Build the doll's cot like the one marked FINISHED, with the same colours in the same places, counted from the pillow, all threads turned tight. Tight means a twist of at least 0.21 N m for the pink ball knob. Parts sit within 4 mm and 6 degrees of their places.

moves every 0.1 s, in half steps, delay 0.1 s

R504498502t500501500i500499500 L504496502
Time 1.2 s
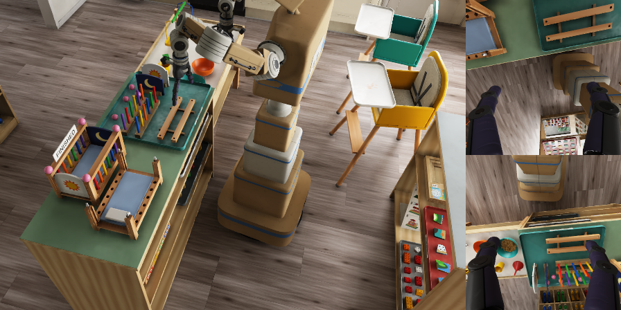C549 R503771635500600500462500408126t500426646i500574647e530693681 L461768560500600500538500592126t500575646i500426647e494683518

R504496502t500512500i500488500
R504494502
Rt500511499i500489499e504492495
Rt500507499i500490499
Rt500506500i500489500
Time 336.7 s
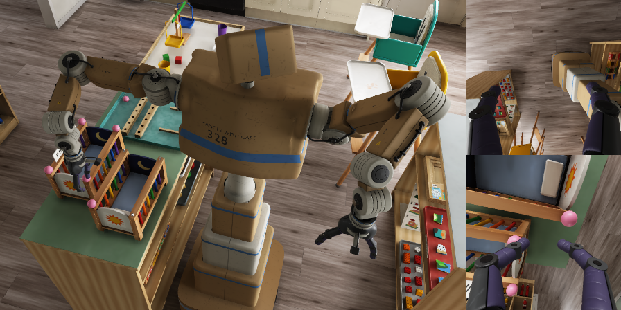C549 R375801472500600500498500400042t500471646i500529646e381709519 L587748378500600500404500528126t500575646i500426647e615652422

R470492577500406500500e524488551
R472494577502406501500e523484549
R471494575502406501500
R470494577502406501500
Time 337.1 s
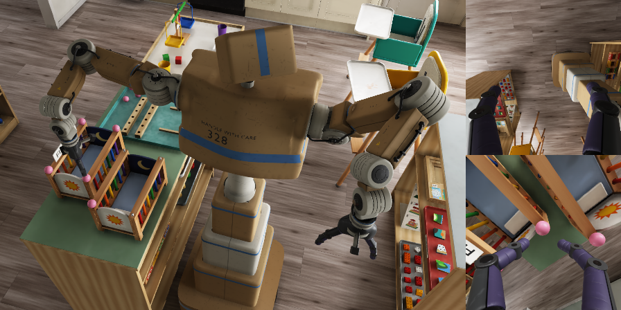C549 R368800487500600499560499420042t500471646i500529646e386706531 L587748378500600500404500528126t500575646i500426647e615652422

R469494574499408502500
R470494577499406502500
R470494577500406500500e517484521
R470494577502406501500
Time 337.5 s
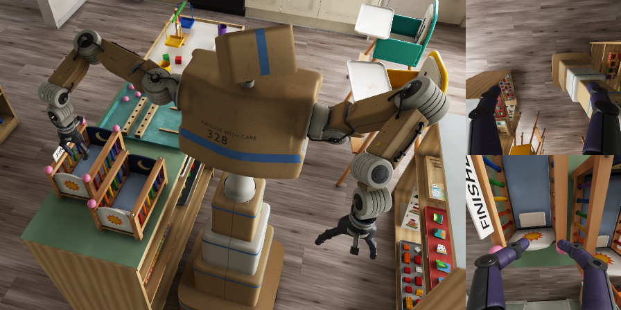C549 R361800502500600499596500473042t500471646i500529646e391701538 L587748378500600500404500528126t500575646i500426647e615652421

R470494577501406503500
R471494575499406502500
R471494575500406500500
R471496575502408501500
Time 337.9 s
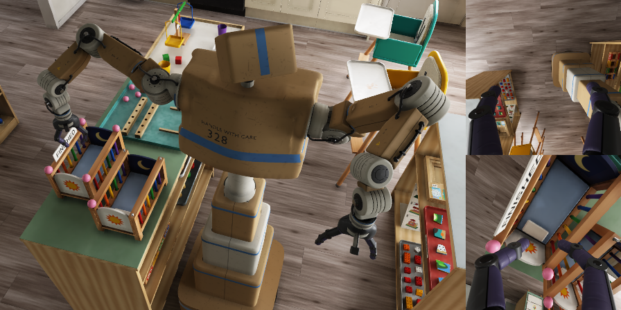C549 R355799518500600500592500538042t500471646i500529646e393697540 L587748378500600500404500528126t500575646i500426647e615652421

R471496570499410502500
R475496568499416502500e495494491
R481496553499436502500e496500494
R488496534501458503500e497502496
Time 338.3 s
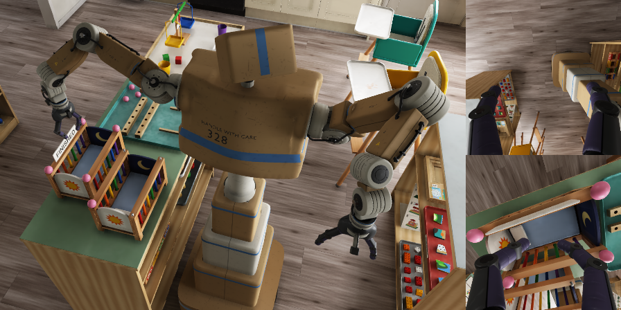C549 R348799532501600500552500585042t500471646i500529646e392694538 L586748378500600500404500528126t500575646i500426647e615652421

R496496518502478501500
hold
R504498502500500500500
hold
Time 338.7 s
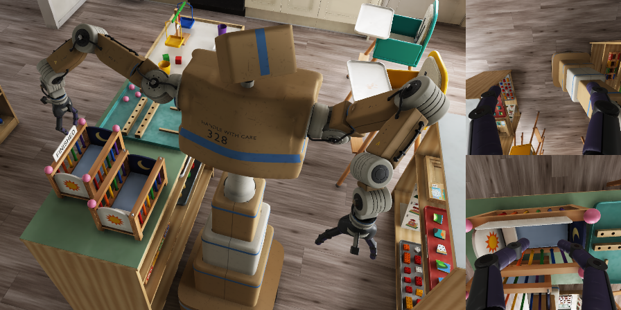C549 R346799537500600500534500594042t500471646i500529646e392694537 L587748378500600500404500528126t500575646i500426647e615653421

hold
R502496501 B496500500
B488499500
B477499500
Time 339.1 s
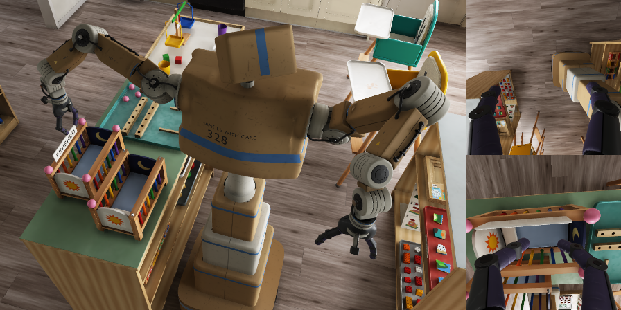C549 R346799537500600500535500594042t500471646i500529646e392694538 L587748379500600501404500528126t500575646i500426647e615653422

B468499500
B460499500
B451498500
B444498499
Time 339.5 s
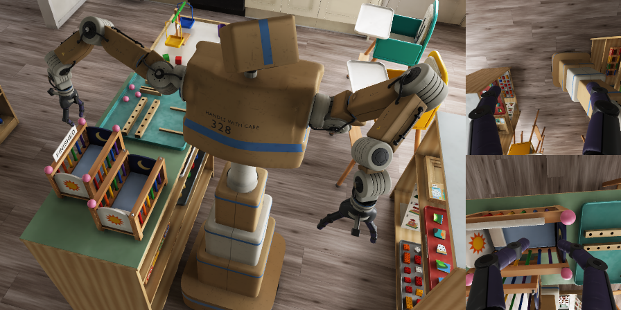C549 R350799552500600500535500594042t500471646i500529646e395694550 L590748393500600500404500528126t500575646i500426647e619652434

B439497499
B432497499
B430497499
B427498499
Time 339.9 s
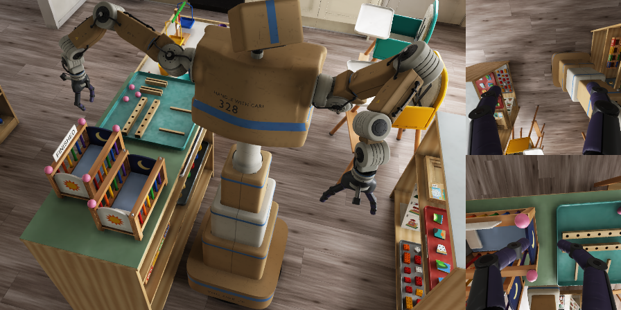C549 R356799577500600500535500594042t500471646i500529646e401694574 L596748417500600500404500528126t500575646i500426647e624652458

B425497499
B425497500
B429497500
B432497499
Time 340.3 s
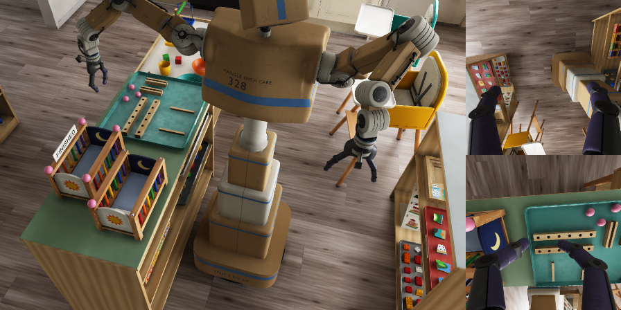C549 R364799607500600500535500594042t500471646i500529646e408694603 L604748447500600500404500528126t500575646i500426647e631653487

B436498499
B440498499
B448498500
B455498499
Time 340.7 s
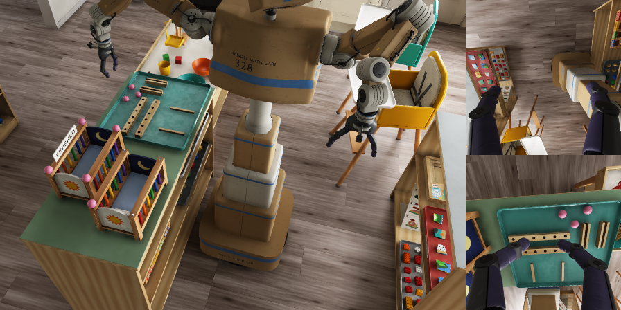C549 R370799633500600500535500594042t500471646i500529646e415694630 L610748472500600500404500528126t500575646i500426647e638653512

B463499499
B471499500
B481499500
B490499500
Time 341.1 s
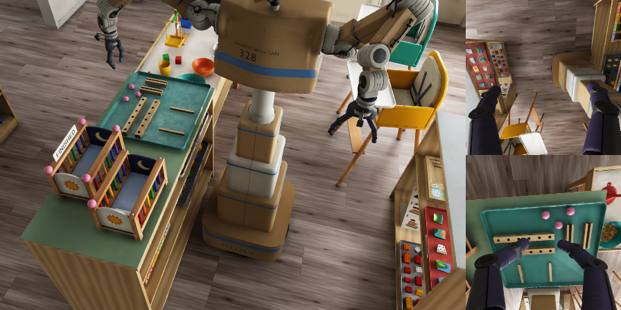C549 R374799647500600500535500594042t500471646i500529646e419694645 L613748487500600500404500528126t500575646i500426647e642653528

hold
hold
hold
hold
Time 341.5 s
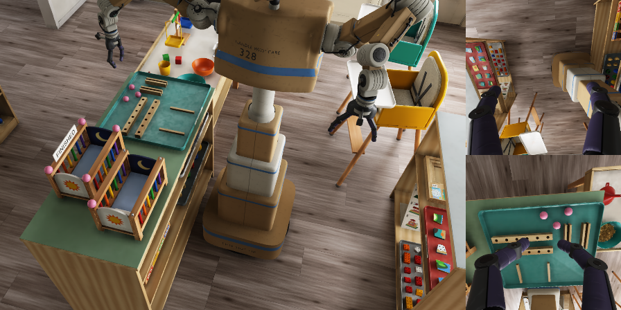C549 R374799647500600500535500594042t500471646i500529646e420694648 L613748487500600500404500528126t500575646i500426647e642653530

hold
hold
R502502501 L504504502
R503514499e493504486 L502516501e498516499
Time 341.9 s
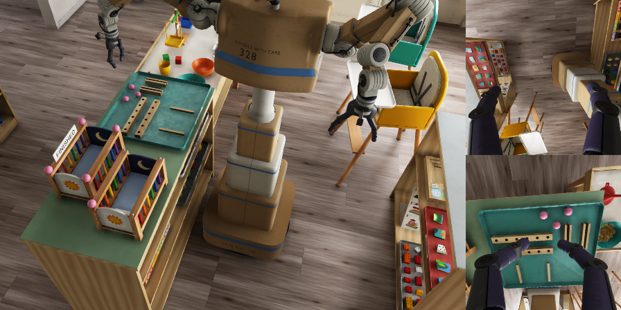C549 R374799648500600500535500594042t500471646i500529646e420694648 L613748487500600500404500528126t500575646i500426647e642653530

R503528499e491512478 L502530501e499532502
R504542502e491524476 L504544502e500544500
R504552502e488536479 L504552502e501548494
R504548502e491538482 L504548502e500546496
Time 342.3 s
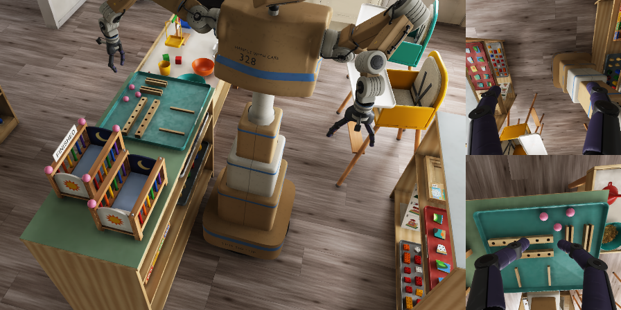C549 R374806647500600500535500594042t500471646i500529646e418697644 L613756487500600500404500528126t500575646i500426647e642658530

R502542501e495538487 L504544502e498544499
R501538503e496536489 L504540502e500544500
R503538504e496538489 L503542504e500544500
R504540502e494540488 L504542502e498544499
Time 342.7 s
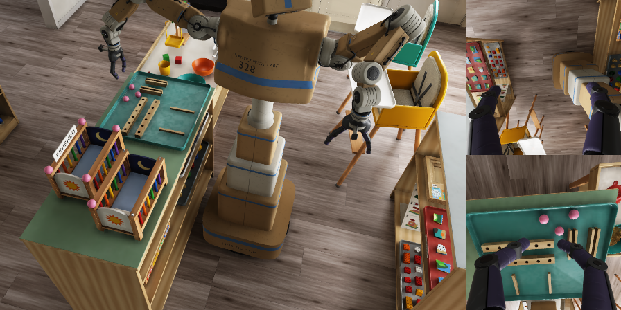C549 R374816648500600500535500594042t500471646i500529646e417705641 L613766487500600500404500528126t500575646i500426647e642668529

R502540501e494538488 L502542501e498542499
R503542499e493540486 L502542501e499542497
R502538501e495536487 L502538501e500542500
R502532501e496534485 L504534502e498540504
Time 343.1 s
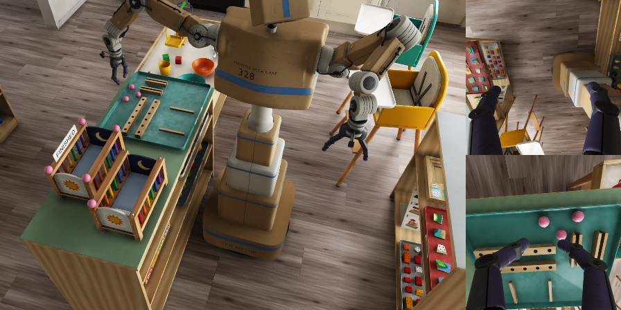C549 R374825647500600500535500594042t500471646i500529646e416713638 L613775487500600500404500528126t500575646i500426647e642677529

R502520501e498524486 L504522502e498532508
Re497510488
hold
hold
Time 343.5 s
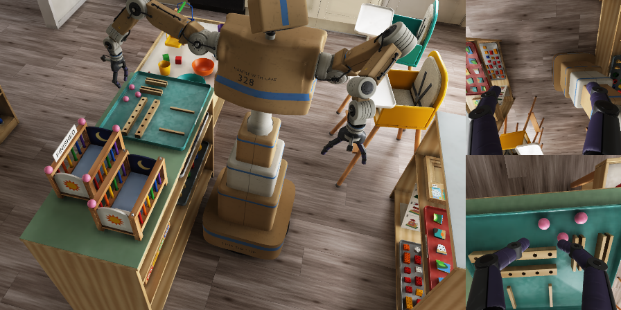C549 R374829648500600500535500594042t500471646i500529646e415718636 L613778487500600500404500528126t500575646i500426647e642683530

hold
hold
R499516497
R496536494
R494556493
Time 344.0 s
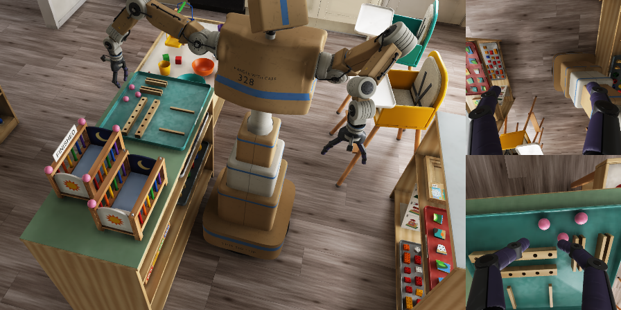C549 R374830647500600500535500594042t500471646i500529646e414718635 L613779487500600500404500528126t500575646i500426647e642683530

R495560496
R499552497
R501532498
R502512501
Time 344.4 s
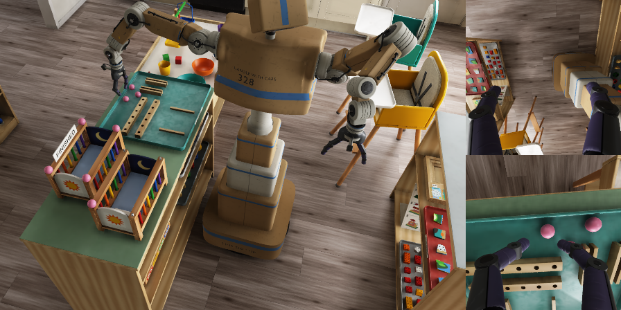C549 R373842646501600500535500594042t500471646i500529646e411729634 L613779487500600500404500528126t500575646i500426647e642683530

R504502502
hold
hold
R509510509t500502500i500497500
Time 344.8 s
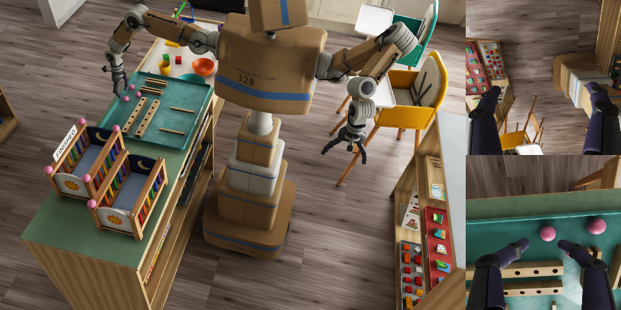C549 R373844646500600500535500594042t500471646i500529646e411730633 L613779487500600500404500528126t500575646i500426647e642683530

R513524515t500507499i500490498
R511544514t500503500i500496500
R506554507t500499500i500501500
R502544501t500497501i500504501
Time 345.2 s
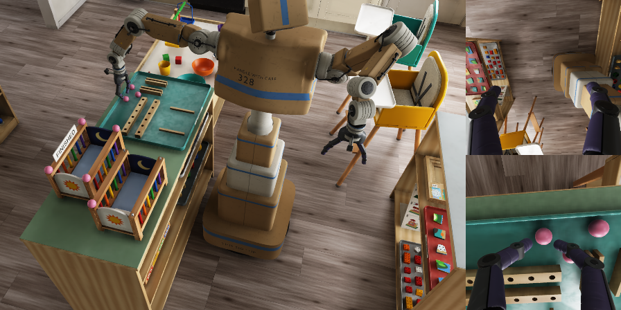C549 R374851648500600500535500594032t500475645i500523646e410735633 L613779487500600500404500528126t500575646i500426647e642683530

R502524501t500504501i500497501
R502510501t500504500i500496500
R503502504t500505500
Rt500505500i500495500
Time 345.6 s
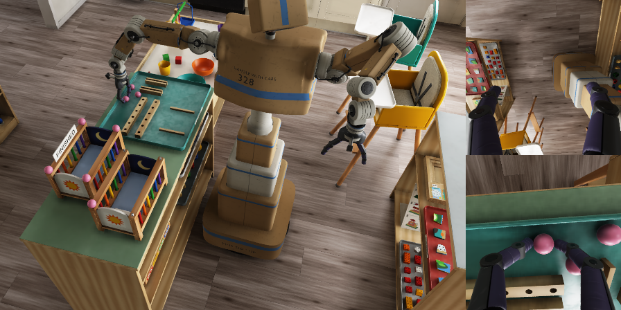C549 R374856648500600500535500594030t500477646i500523647e409742630 L613779487500600500404500528126t500575646i500426647e642683530

Rt500503499i500495499
R502498501t500509497i500486496
Rt500514494i500477491
Rt500516494i500476490
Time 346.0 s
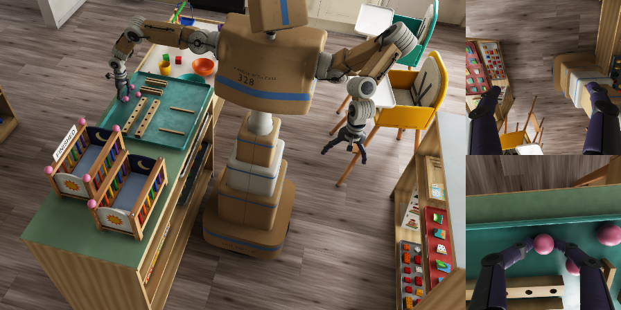C549 R374856648500600500535500594027t500478646i500522646e409743630 L613779487500600500404500528126t500575646i500426647e642683530

Rt500516494i500476490
Rt500516494 L504498502
R502488501i500477491e499490497 L504488502e500490500
R502472501e499476497 L504474502e500476500
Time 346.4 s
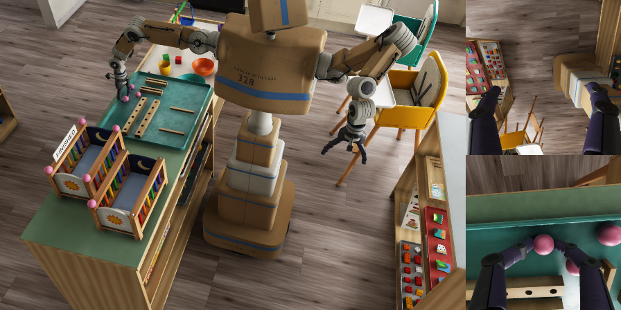C549 R374856648500600500535500594025t500479646i500521646e409743630 L613778487500600500404500528126t500575646i500426647e642683530

R502454501e499460497 L502458501e497460501
R504444502e499448497 L504446502e496452503
R504444502e497448496 L504446502e498452504
R502448501e499452497 L504450502e499454502
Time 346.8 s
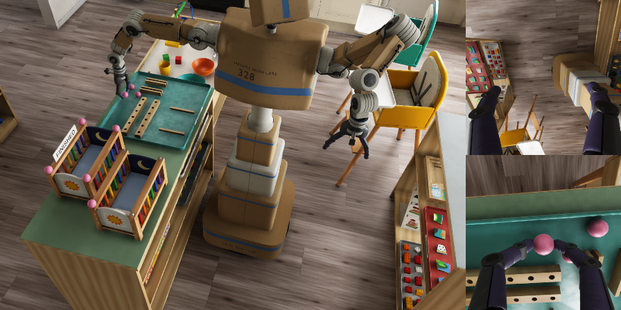C549 R374847648500600500535500594025t500479646i500521646e409735630 L613769487500600500404500528126t500575646i500426647e642676531

R502454501e499458497 L502456501e498456499
R503454499e499460497 L502456501e498458499
R504462502e500466496 L504462502e500462496
R502476501e499480497 L504478502e502470492
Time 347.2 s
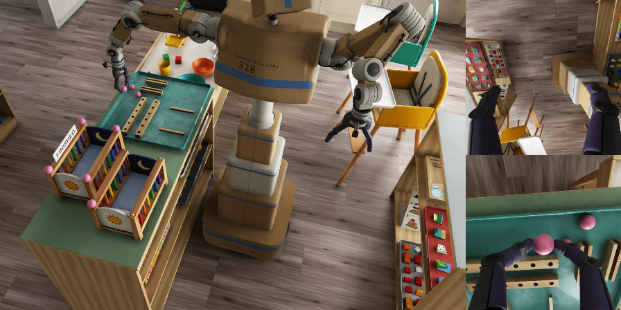C549 R374838648500600500535500594025t500479646i500521646e409725629 L613760487500600500404500528126t500575646i500426647e642667531

hold
hold
hold
hold
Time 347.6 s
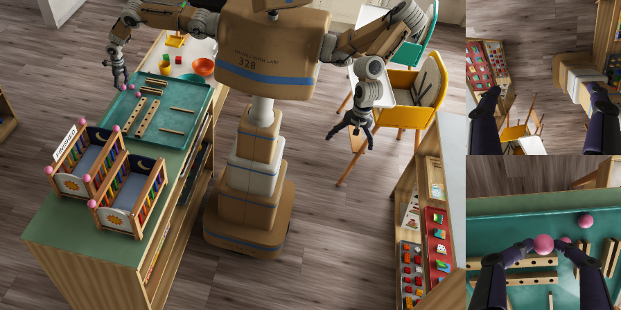C549 R374837648500600500535500594025t500479646i500521646e409723629 L613759487500600500404500528126t500575646i500426647e642663530

R505494498
R513490482499496502500
R522486459499490502500
R534478432500482500500 L504498502
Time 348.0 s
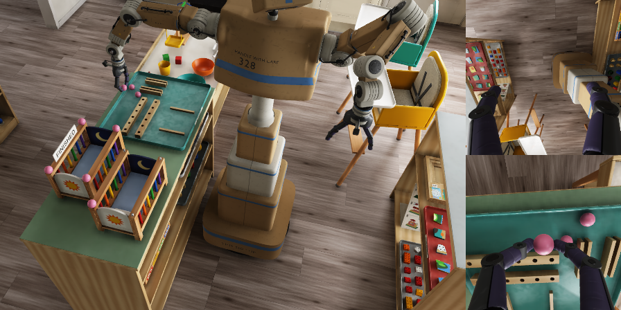C549 R375836645499600500534501594025t500479645i500521646e409721629 L613759487500600500404500528126t500575646i500426647e642663530

R545472411501474498500
R550470400501472498500
R552470401500472500500
R553470399500472500500
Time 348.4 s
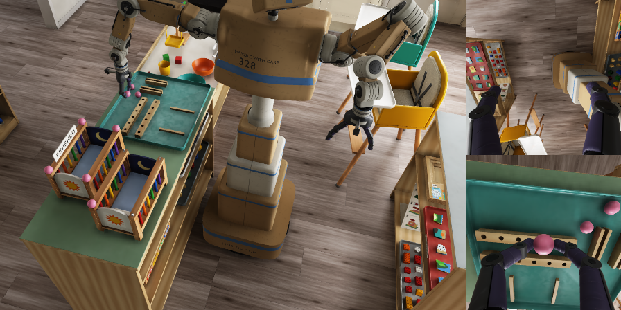C549 R384831627500600500517500599025t500479645i500521646e409710626 L613759487500600500404500528126t500575646i500426647e642663530

R550470400500472500500
R549470402501472498500
R550470400499472497500
R550472400498474499500
